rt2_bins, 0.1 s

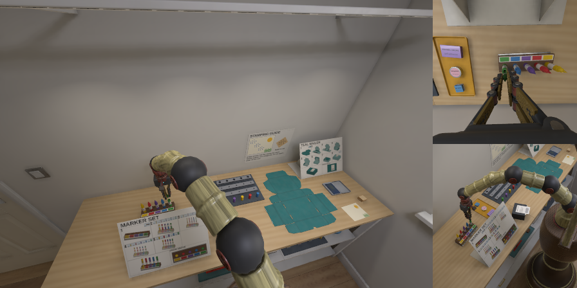R 732 242 158, 0 1 -100, 9 100 1, 10. Base. Camera 63 164 1017, 75 -28 -60, -35 -94 0

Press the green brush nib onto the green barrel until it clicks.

0 128 128 123 128 128 128 255 128 128 128
